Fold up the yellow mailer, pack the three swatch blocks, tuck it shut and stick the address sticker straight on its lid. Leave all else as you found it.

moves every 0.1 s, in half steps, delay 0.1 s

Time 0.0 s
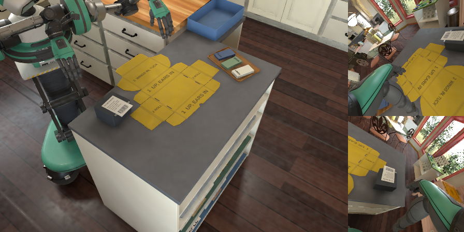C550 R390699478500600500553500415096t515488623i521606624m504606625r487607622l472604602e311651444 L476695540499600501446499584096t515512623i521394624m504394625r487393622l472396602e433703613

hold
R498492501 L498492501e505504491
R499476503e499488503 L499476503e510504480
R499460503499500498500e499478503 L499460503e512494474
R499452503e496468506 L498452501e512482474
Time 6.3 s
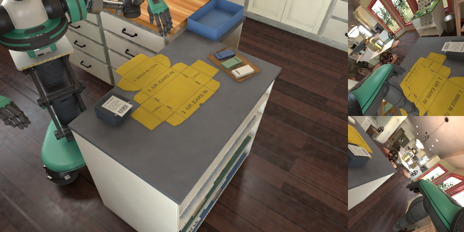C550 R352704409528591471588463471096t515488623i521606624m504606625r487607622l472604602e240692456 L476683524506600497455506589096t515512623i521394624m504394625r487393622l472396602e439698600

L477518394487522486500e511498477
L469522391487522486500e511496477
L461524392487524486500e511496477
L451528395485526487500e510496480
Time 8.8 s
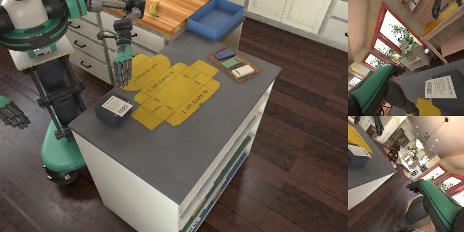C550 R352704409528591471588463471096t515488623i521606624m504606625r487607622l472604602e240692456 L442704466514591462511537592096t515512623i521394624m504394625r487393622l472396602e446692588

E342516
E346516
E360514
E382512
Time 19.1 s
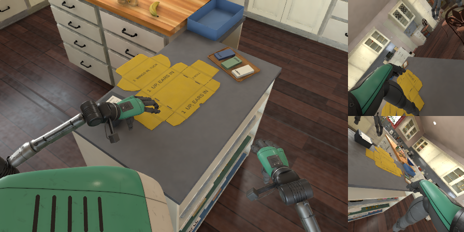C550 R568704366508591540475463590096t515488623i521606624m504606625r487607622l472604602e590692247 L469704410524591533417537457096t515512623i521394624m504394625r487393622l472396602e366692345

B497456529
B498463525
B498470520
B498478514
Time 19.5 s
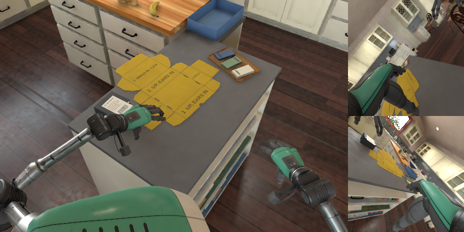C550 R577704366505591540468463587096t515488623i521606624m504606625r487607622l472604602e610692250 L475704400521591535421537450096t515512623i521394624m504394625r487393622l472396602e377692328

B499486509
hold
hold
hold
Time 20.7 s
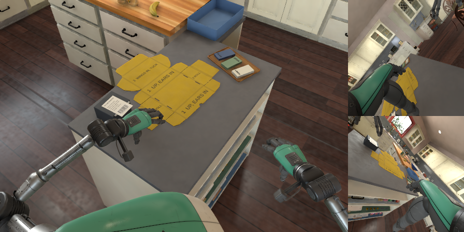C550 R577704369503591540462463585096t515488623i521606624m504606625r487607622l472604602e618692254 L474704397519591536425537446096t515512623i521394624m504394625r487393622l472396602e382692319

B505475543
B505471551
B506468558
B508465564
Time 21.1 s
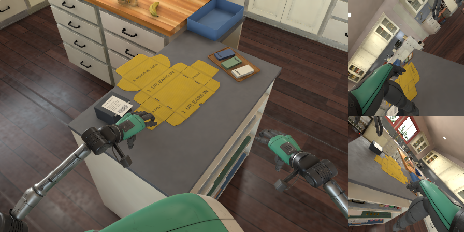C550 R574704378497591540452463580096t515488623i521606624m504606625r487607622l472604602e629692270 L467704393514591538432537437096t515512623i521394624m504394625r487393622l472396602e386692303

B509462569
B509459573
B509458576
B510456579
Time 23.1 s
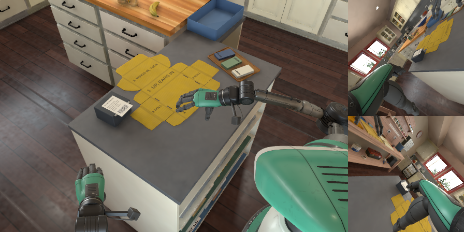C550 R513704421465591521407463507096t515488623i521606624m504606625r487607622l472604602e633692402 L438704343477591533512537408096t515512623i521394624m504394625r487393622l472396602e464692224

B501492500
B501485501
B502477503
B503469504
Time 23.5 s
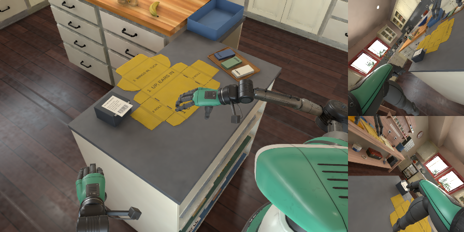C550 R513704423466591521407464506096t515488623i521606624m504606625r487607622l472604602e634692405 L439705344477591534513537408096t515512623i521394624m504394625r487393622l472396602e467692226

B504462505
B505457505
B505452506
B506448507
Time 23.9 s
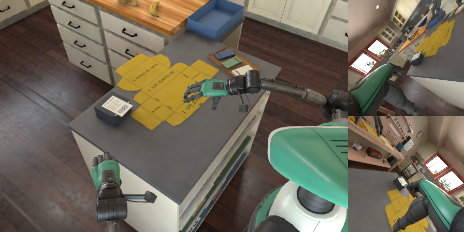C550 R522704435465591521407463505096t515488623i521606624m504606625r487607622l472604602e642692419 L449704356476591533514537408096t515512623i521394624m504394625r487393622l472396602e477692238

B506444507
B506440507
B506438508
B507437508
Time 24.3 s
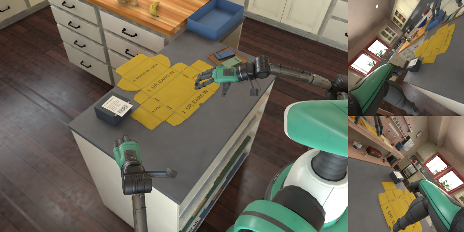C550 R533704454465591520407463503096t515488623i521606624m504606625r487607622l472604602e654692440 L462704373476591533516537408096t515512623i521394624m504394625r487393622l472396602e493692255

B507436508
B507436508
B507437508
B507439507
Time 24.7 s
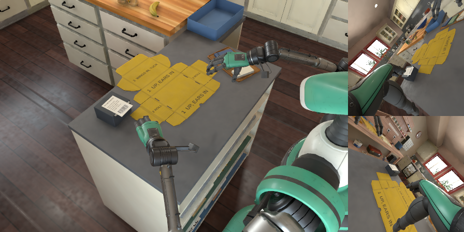C550 R547704475464591519407463501096t515488623i521606624m504606625r487607622l472604602e668692465 L478704393475591532518537409096t515512623i521394624m504394625r487393622l472396602e511692276

B506442507
B505447507
B505451506
B505456506
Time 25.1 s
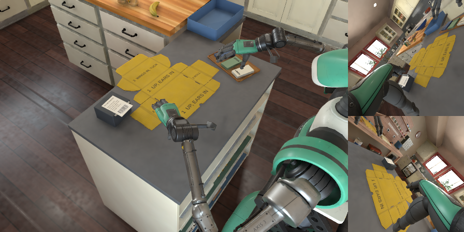C550 R558705496464591518407463499096t515488623i521606624m504606625r487607622l472604602e679692487 L491704412474591531520537409096t515512623i521394624m504394625r487393622l472396602e527692295

B504462505
B503468504
B503475503
B502482502
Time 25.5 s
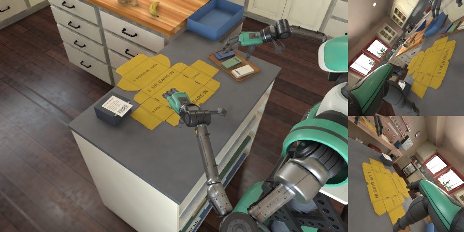C550 R566705510463591517407463498096t515488623i521606624m504606625r487607622l472604602e687692503 L500704424474591531522537409096t515512623i521394624m504394625r487393622l472396602e537692309

B501489501
hold
hold
hold
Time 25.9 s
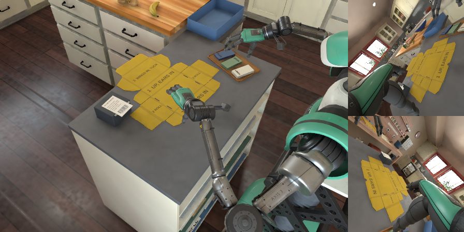C550 R568704514463591517407463497096t515488623i521606624m504606625r487607622l472604602e689692508 L502704428473591531522537410096t515512623i521394624m504394625r487393622l472396602e541692313

E511499
E536497
E570493
E602490
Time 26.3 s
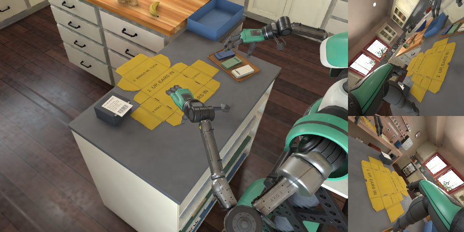C550 R568704513463591518407463497096t515488623i521606624m504606625r487607622l472604602e689692508 L502704428474591531522537410096t515512623i521394624m504394625r487393622l472396602e540692313

E623488
E629488
E620489
E595491
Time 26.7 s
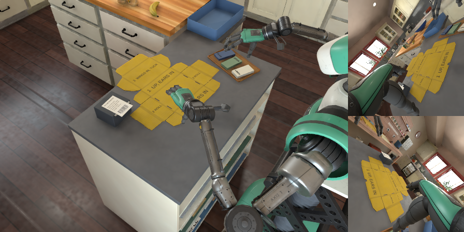C550 R568704513463591518407463497096t515488623i521606624m504606625r487607622l472604602e689692508 L502704428474591531522537410096t515512623i521394624m504394625r487393622l472396602e540692313

E560494
hold
hold
hold
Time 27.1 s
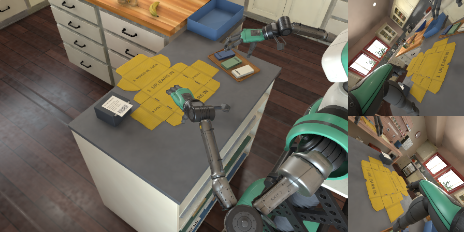C550 R568704513463591517407463497096t515488623i521606624m504606625r487607622l472604602e689692508 L502704428474591531522537410096t515512623i521394624m504394625r487393622l472396602e540692313

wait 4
Lr500501500
Li501500500m501500500r500518501l500505503
Li502500500r501548490l503533506
Li502500500m502500500r502562461l507560489
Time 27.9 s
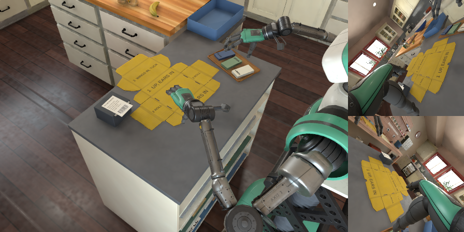C550 R568704513463591517407463497096t515488623i521606624m504606625r487607622l472604602e689692508 L502704428474591531522537410096t515512623i521394624m504394625r487399622l472397603e540692313

Lr502542450l507556460
Lr501516459l502527455
Ll501505473
hold
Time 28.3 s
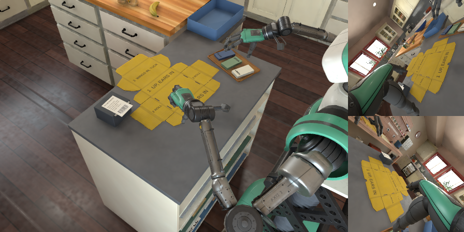C550 R568704513463591518407463497096t515488623i521606624m504606625r487607622l472604602e689692508 L502704428474591531522537410096t515512623i523394624m506394625r490460573l479462571e540692313

Lr501500498l501500498
Rr500499500 Ll501500498
Ri501500500m501500500r500482501l500494503
Ri502500500r501452490l503467506 Ll500500498
Ri502500500m502500500r502438461l507441489
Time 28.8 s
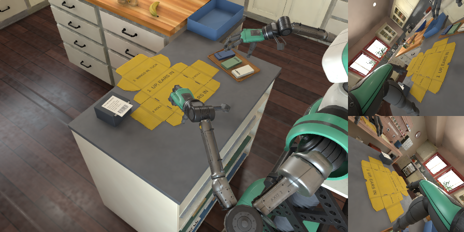C550 R568704513463591517407463497096t515488623i521606624m504606625r487601622l472603603e689692508 L502704428474591531522537410096t515512623i523394624m506394625r490460567l479462562e540692313

Rr502458450l507445460
Rr501484463l502472456 Ll500499499
Rr501498482l501496471
Rl501501490
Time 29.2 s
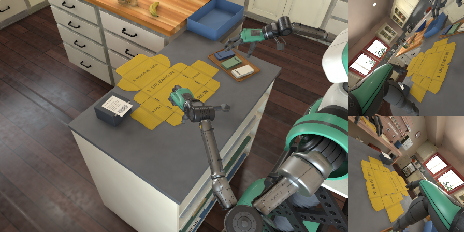C550 R568704513463591517407463497096t515488623i523606624m506606625r490540574l478538571e689692508 L502704428474591531522537410096t515512623i523394624m506394625r491460567l479461560e540692313

R498500501t500502501i500495501m500498500r500500495l501500496 L498500501t500498501i500505501m500502500
R491504508500504500500t500505501i500492501m500495500 L493506511500498500500t500495501i500508501m500505500
R481510515498508501500t500504501i501493501m500495500 L486514521500494500500t500496501i500507501m500505500
R474516519498510501500t500506501i501495500m500495500 L480516526500492500500t500494501i501505500m500505500
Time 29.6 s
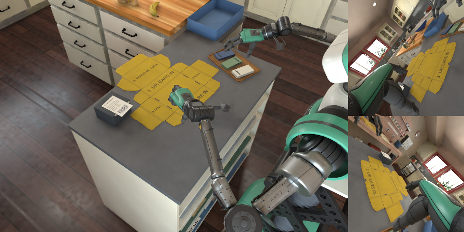C550 R567705514464591518407463498096t515490624i523600625m506604625r490540567l479539560e688693508 L502705429473591531522537410096t515510624i523400625m506396625r491460567l479461560e540693314

R472516520498510501500t500506500i500495500m500495500 L476516525500492503500t500494500i501505500m500505500
R474514519500510503500i500496500m500495500 L478516523500494503500i500504500m500505500
R476514517500510503500t500504500i500495500m500495500 L478516523501494502500t500496500i500505500m500505500
R476514517498510501500t500506500i500495500m500495500 L478516523500492503500t500494500i500505500m500505500
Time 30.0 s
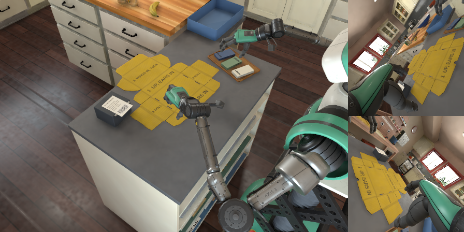C550 R561708518464591519408462505083t515498624i524593625m506597625r490540566l479539560e682698508 L497709434471591529527537411083t515502624i524407625m506403625r491460567l479461560e538699321

R476516517498510501500i500496500m500495500 L478514523500492503500i500504500m500505500
R476516517500510503500t500505500i500495500m500495500 L478516523500492503500t500495500i500505500m500505500
R476516517500510503500t500505500i500495500m500495500 L478516523500492500500t500495500i500505500m500505500
R474514516497510503500t500505500i500495500m500495500 L478516523500492500500t500495500i500505500m500505500
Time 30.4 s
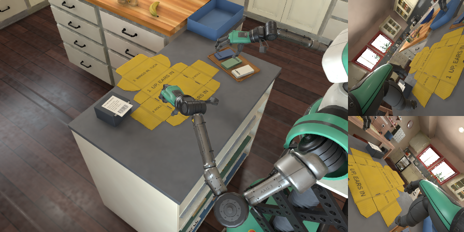C550 R556712522464591521409461513071t515503624i524588625m506591625r490540566l479539560e676703507 L491712439468591527531537413071t515497624i524412625m506409625r491460567l479461560e537703328

R473514517497510503500t500505500i500495500m500495500 L475516523500492503500t500495500i500505500m500505500
R474514519498510501500t500505500i500495500m500495500 L476516525500492503500t500495500i500505500m500505500
R476514517498510501500t500505500i500495500m500495500 L478514523500492503500t500495500i500505500m500505500
R476514517500510503500t500505500i500495500m500495500 L478516523500492503500t500495500i500505500m500505500
